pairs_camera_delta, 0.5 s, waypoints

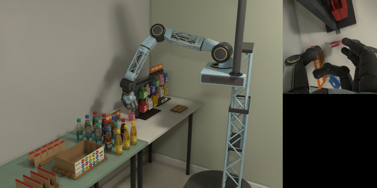R -100 102 2756, 4 63 77, 62 60 -52, 60, tips 0 -38 176, 30 42 178, 0 45 178, -30 -26 119. Base. Camera 1901, 0 -95 -31

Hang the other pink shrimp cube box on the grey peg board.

position x=+0 y=+83 z=+33 rotation rx=+0.1 ry=-0.5 rz=+0.1 grip=+1 index index_x=+0 index_y=+0 index_z=+0 middle middle_x=+0 middle_y=+0 middle_z=+0 ring ring_x=+0 ring_y=+0 ring_z=+0 | base forward=+0 left=+0 turn_left=+0.0
